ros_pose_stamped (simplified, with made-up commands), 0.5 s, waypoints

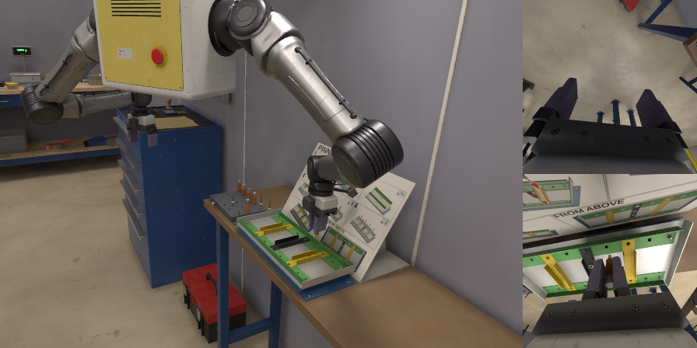R 198 -358 108, 0 0 -100, -50 -86 0, 12. L 265 410 210, 0 0 -100, 0 -100 0, 94. Base. Camera -724 -710 625, 81 48 -35, 52 -85 3
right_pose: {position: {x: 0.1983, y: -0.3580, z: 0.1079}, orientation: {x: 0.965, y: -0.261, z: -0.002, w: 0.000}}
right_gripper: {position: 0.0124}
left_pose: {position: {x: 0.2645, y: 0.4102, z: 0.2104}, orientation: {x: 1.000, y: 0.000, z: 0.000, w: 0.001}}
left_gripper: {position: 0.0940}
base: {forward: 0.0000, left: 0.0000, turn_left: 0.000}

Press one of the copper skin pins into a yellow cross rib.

right_pose: {position: {x: 0.1804, y: -0.3920, z: 0.0949}, orientation: {x: 0.965, y: -0.261, z: -0.002, w: 0.001}}
right_gripper: {position: 0.0003}
left_pose: {position: {x: 0.2645, y: 0.4107, z: 0.2106}, orientation: {x: 1.000, y: 0.000, z: 0.000, w: 0.000}}
